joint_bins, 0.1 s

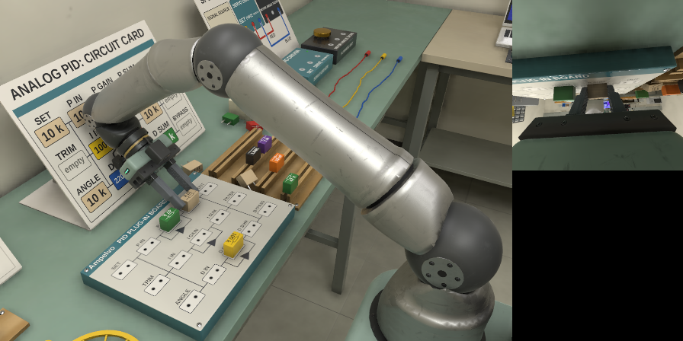R joints 2 56 -5 70 -1 106 -7, 513 -55 19, -79 1 -62, 0 -100 -1, 36. Torso joints 455. Camera 51 510 587, 39 -72 -58, -88 -48 0

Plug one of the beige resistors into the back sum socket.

128 128 128 128 128 128 128 115 128
